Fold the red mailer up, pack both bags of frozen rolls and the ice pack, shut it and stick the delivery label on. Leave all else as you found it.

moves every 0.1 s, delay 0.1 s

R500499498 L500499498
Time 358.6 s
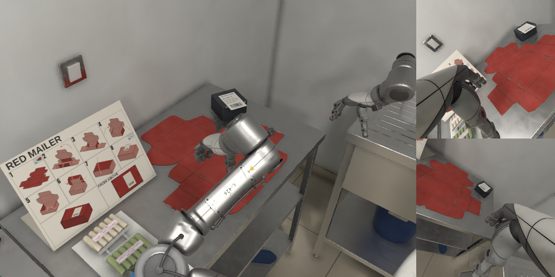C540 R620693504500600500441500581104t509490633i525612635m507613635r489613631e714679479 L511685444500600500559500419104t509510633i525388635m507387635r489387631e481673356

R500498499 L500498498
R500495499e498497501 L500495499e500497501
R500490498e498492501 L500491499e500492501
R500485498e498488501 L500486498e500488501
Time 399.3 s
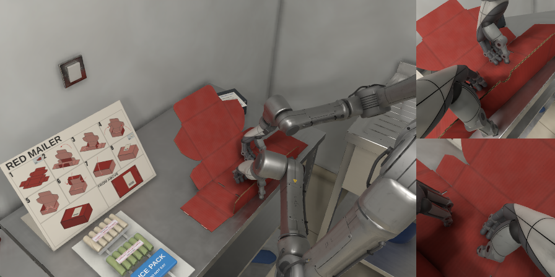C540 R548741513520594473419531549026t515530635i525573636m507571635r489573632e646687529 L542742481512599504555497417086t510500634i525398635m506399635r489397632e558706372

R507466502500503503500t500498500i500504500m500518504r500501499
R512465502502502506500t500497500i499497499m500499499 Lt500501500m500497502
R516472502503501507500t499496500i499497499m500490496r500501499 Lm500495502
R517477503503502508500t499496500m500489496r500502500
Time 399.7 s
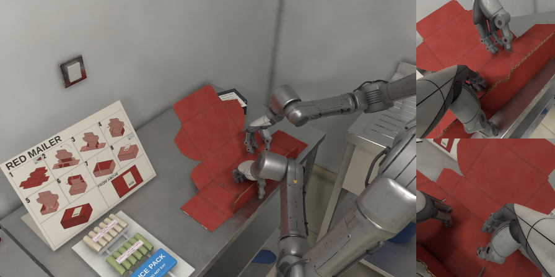C540 R551729514513596475418525552038t515528634i525578636m507586639r489576631e651685533 L542743481511599505555498417086t510501633i525398635m507400634r489397632e559706371

R516480503503502508500t499496500i500501500m500495497r500503500 Lm499495502
R516482504503502508500t499497500i500502500r500503500 Lm499495502
R517484503503501508500t499497500i500503500m500502500r500503500
R520487501502501508500t499496500i500503500m500503500r500503500 Lm500494502
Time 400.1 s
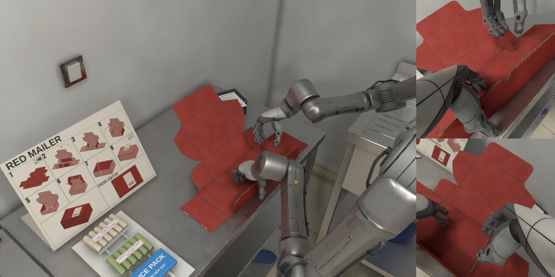C540 R557722516502598479418514555038t514524634i525578636m507578635r488579631e661685535 L542742481510599505555498417087t510501633i525398635m506399635r489397632e559706371

R523491500502502509500 Lm500493502
R526495499502502509500t499496500i500504500m500504500r500504500
R528499497502502510500t500498500i500502500m500502500r500502500e543505490 Lt500499501m500493502
R531502495502502510500t499496500i500504500m500504500r500505500e548505486 Lm500493502
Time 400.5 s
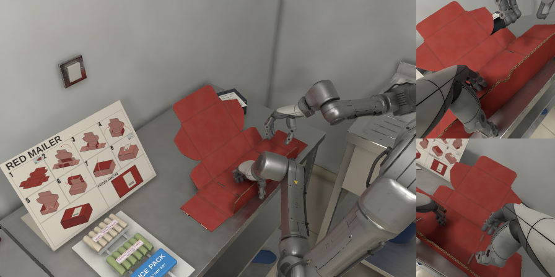C540 R567717516487598483418499558048t513519634i525583636m507583635r488583631e676687533 L542742481510599505555498417087t510501634i525398635m506399635r489397632e559706371

R532505494502502510500t500498500i500502500m500502500r500502500e550506480
R532506494502502511500t499496500i500505500m500504500r500505500e552504476 Lm500493501
R525505495501502509500t499496500m500504500 Lt500501500i500501500m500496501
R513502497m500503500 Lt500496500i500504500m500501500r500503500
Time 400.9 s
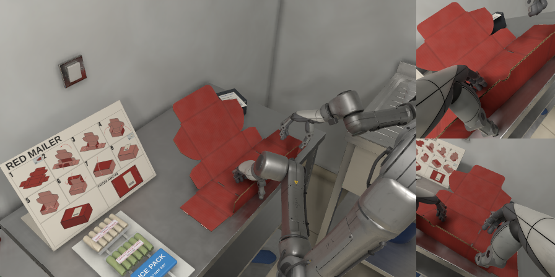C540 R580719514471595486421485560055t513515634i525587636m507587635r488588631e698689525 L542742481510599505555499417087t510500634i525398635m506397636r489397632e559706371

Lt500491501i500506501m500503500r500506500
Lt500489501i500506501m500505500
Lt499496501i500502501m500503501
Lt499500499i500501499m500503501r500503500
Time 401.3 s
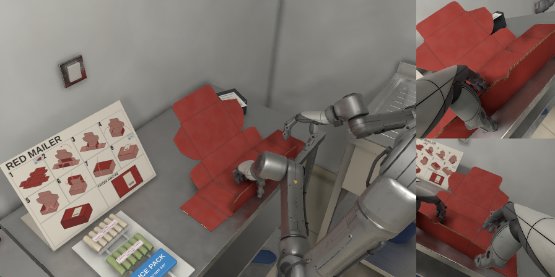C540 R582719514469594486422483560059t512513634i525588636m507589635r488589631e703689522 L542743482510599505555498417075t511492635i525404636m507399634r489403632e559706371

Lt499503499i500499499
R500500499 Lt499503499m500502501
R500501499 Lt499501499i500501500m500505501r500503500
Lt500501499i500501500
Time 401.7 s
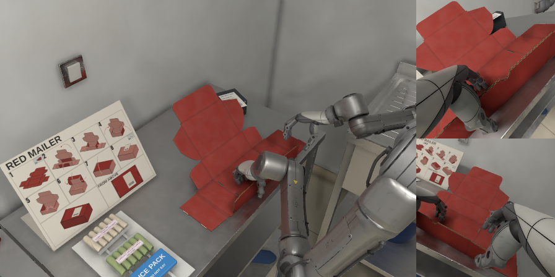C540 R582719514469594486422483560059t512513634i525588636m507589635r488589631e703689522 L542743481510599505555498417079t511495634i525404635m507398634r489405632e559706371

hold
Li500501500m500506501r500502500
R500502499 Lt500499500
R499515502
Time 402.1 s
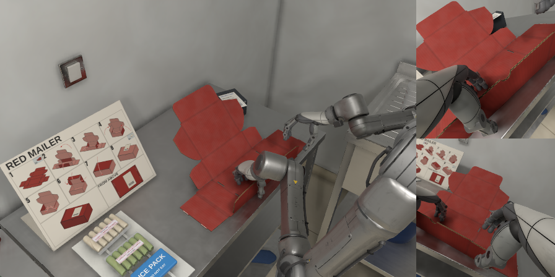C540 R582719514469594486422483560059t512513634i525588636m507589635r488589631e703689522 L542743482510599505555498417078t511496634i525405635m507398634r489408632e559706371

R498530504
R497536507
R496533510
R489520518499500500500
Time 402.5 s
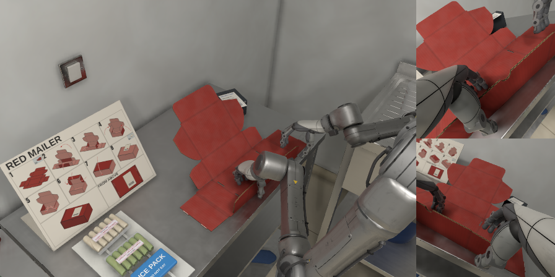C540 R581732516470594486422484560060t512513634i525588636m507589635r488589631e704692518 L542743482510599505555498417077t511495634i525405635m507398634r489409632e559706371

R481505525497499500500e481492522
R472498523495499499500e471490528
R466498515493500498500e464493523
R464498502492500498500t500502500 Lr500501500
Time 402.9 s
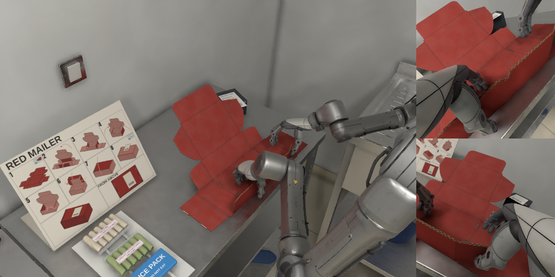C540 R571735525471593480421488560062t512510634i525588636m507589635r488589631e696690525 L542743482510599505555498417077t511495634i525405635m507399634r489409632e559706371

R464498490492500499500t501504500 Lt499504500i500493500m500499502r500488500
R470500479492500499500 Lt500500501i500501500m500506502r500501500
R479501470492500499500t501504500 Lt499504500i500495500m500499502r500492499
R490503466492501499500t501503500 Lt500498500i500504500m500507501r500507499
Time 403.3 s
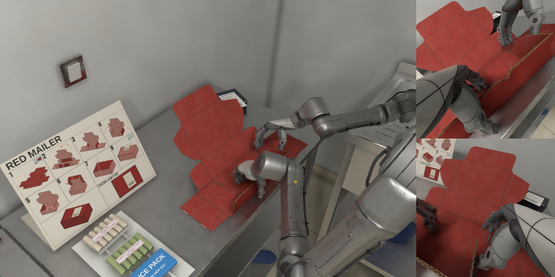C540 R558735520473591468421498561060t512513634i525588636m507589635r488589631e681691528 L542743482510599505555498417080t511497634i525403635m507398634r489405632e559706371

R500504466492501499500
R503502478495500499500
R502500491t500499499 Lt500498500
hold
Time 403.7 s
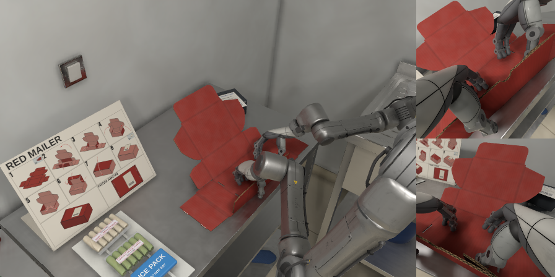C540 R557736508474588460421505561056t513516634i525588636m507589635r488589631e678695523 L542743481510599505555498417078t511496634i525406635m507399634r489410631e559706371

R500499502t500497500
R500497518505500501500t499496500e501493510
R503495535509500502500t499496500
R514495539510500502500t499496500
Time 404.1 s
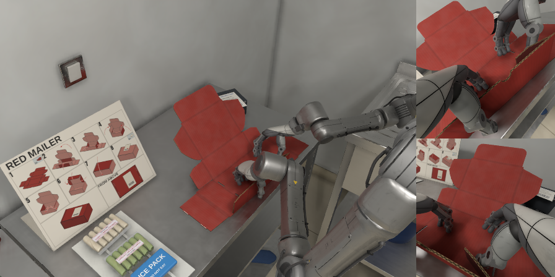C540 R557736512474589462421503561057t513515634i525588636m507589635r488589631e678694525 L542743481510599505555498417077t511496634i525406635m507400634r489410631e559706371

R525494537509500500500t500500501i500498500m500498500r500498500
R525490535505499493500t500505500m500499500
R519484536501498486500t501512499i500495499m500498499r500496500
R514481537498498483500t500502500i500498500m500497500r500498500
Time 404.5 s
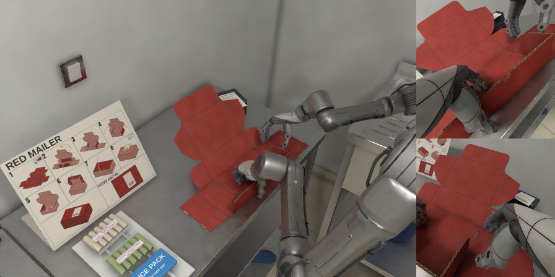C540 R566733530479594473420500560055t513516634i525587636m507587635r488587631e686686532 L542743481510599505555498417077t511495634i525406635m507399634r489410631e559706371

R512483537497498482500t500502500i500497500m500498500r500497500e484453540
R505494536494499483500t500511499i499492500m500495500r500497500
R497507535491501484500t500502500i500497500m500498500
R488520532489503485500t500500501i500498500m500496500r500496500
